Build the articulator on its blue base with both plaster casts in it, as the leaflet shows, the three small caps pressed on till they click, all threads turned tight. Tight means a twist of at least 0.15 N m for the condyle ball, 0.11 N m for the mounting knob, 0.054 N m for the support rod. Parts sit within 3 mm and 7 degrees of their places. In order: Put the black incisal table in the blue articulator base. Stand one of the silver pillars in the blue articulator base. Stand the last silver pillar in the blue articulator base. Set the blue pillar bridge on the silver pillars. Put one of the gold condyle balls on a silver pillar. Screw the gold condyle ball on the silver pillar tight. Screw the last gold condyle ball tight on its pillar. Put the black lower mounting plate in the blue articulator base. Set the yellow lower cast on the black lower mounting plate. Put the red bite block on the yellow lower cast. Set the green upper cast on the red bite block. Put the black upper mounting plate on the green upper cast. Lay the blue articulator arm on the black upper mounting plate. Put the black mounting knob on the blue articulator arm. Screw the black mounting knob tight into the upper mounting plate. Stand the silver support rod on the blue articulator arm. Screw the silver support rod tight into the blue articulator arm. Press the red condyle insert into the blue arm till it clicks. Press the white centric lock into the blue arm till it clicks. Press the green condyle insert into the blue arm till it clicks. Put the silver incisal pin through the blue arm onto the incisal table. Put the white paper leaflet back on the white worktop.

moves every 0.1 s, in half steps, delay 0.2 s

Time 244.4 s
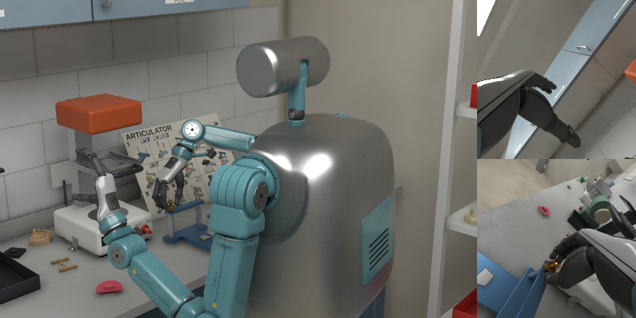C517 R448675719500600500441500419029t515525624i524569625m506569625e529637729 L406622628420477556476597505096t515512623i521394624m504394625e488685561

R500504500501474501500
R501504501503486500500
R501502501501494499500
hold
hold
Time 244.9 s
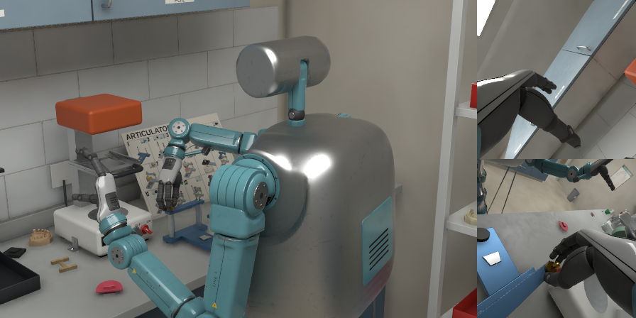C517 R448676719500600500463500407029t515525624i524569625m506569625e522635726 L406622628421477556476597505096t515512623i521394624m504394625e488685561

R499502501t500503500i500497500m500497500
Rt500505500i500495500m500495500
R500502500i500495500m500495500
R500502500500502500500t500504500i500495500m500495500
R500502500500504500500t501502499i500499499m500499499
R500502500500506500500t501505498i499499499m500498498
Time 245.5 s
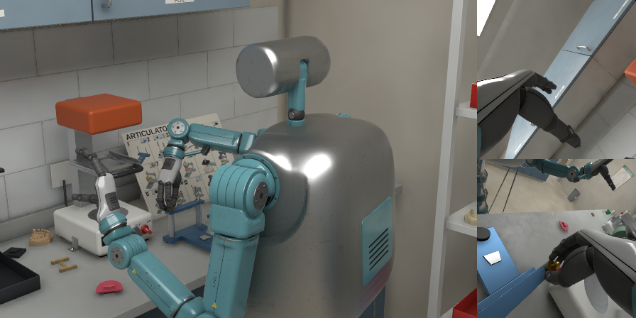C517 R448676719500600500463500407020t515529624i524564625m506564626e522635726 L406622628421477556476597505096t515512623i521394624m504394625e488685561

R500500500500510500500t501509497i499497499m500497498
R500500500500522500500t501509498
R500500500500554500500
R500500500500586500500t501507499
R500500500500602500500t501505499i500498499e581518528
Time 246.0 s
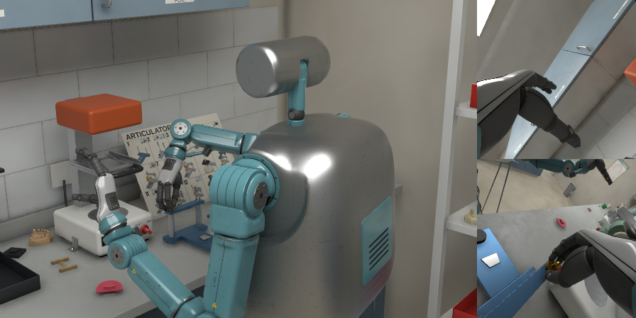C517 R448676719500600500449500414018t515530624i524562625m506563624e528638729 L406622628421477556476597505096t515512623i521394624m504394625e488685561

R500500500500604500500t501506498i500497499
R501500499499604501500t501507498i499496499
R501500499499606501500t501508498m500496499
R499500499499606501500
R499500499499606501500
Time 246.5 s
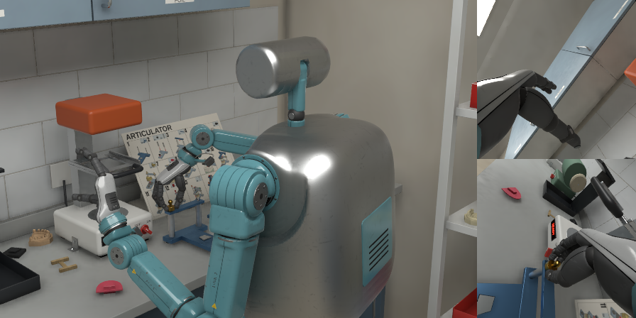C517 R449676719501600501400501490017t514531624i524563625m506564625e542641733 L406622628421477556476597505096t515512623i521394624m504394625e488685561

R499500499500606500500
R500500500500600500500
R500500500501564499500
R500500500501524499500
hold
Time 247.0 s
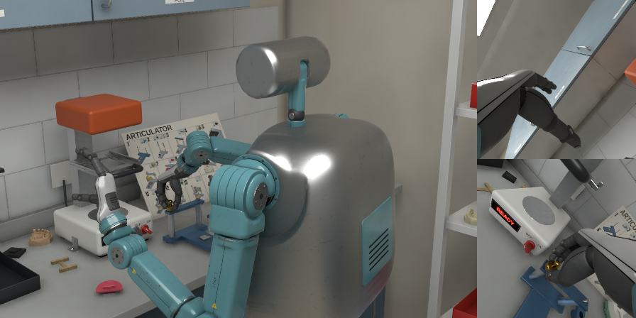C517 R448676719499600500432499573017t514531624i524563625m506563625e532647726 L406622628420477556476597505096t515512623i521394624m504394625e488685561

hold
Rt501506499i500497499m500497499
R500500500499498499500t500502500i500499500m500499500
R500498500500492500500t500499500i500501500m500501500
R500496500500486500500t500499500i500502500m500501500
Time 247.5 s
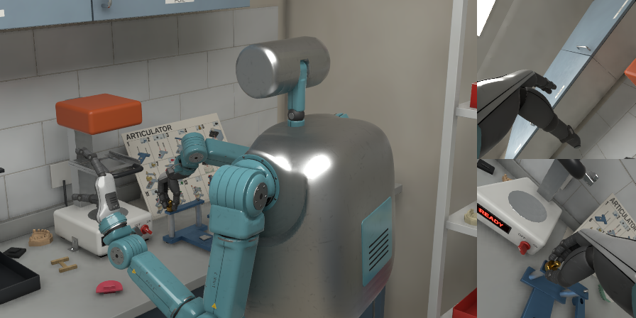C517 R448676719500600500435500576018t514530624i524563625m506564625e531647725 L406622628421477556476597505096t515512623i521394624m504394625e488685561

R500494500500476500500t500498500i500502500m500502500
R500494500500464500500t500498500i500503500m500503500
R500498500500442500500t500497500i500503500m500503500
R501500501499422499500i500503500
R501500501499412499500t501498500m500502500
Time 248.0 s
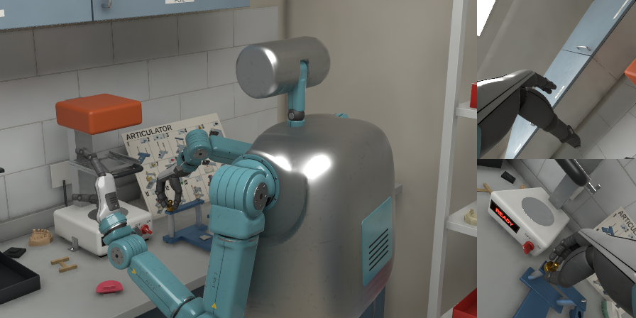C517 R448675719500600500415500553025t514527624i524566625m506567625e536645729 L406622628421477556476597505096t515512623i521394624m504394625e488685561

R500500500500410500500
R500500500499410501500t501499500i500501500
R500498503499410501500
R499498501499410501500
R497500500500410500500
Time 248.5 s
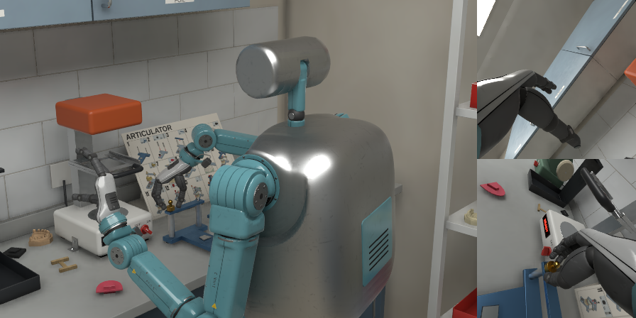C517 R449675719500600501404501473029t515525624i524569625m506569625e541640733 L406622628421477556476597505096t515512623i521394624m504394625e488685561

R500500500500410500500
R500500500500412500500
R500500500500430500500
R499502499500452500500
R500504500500474500500
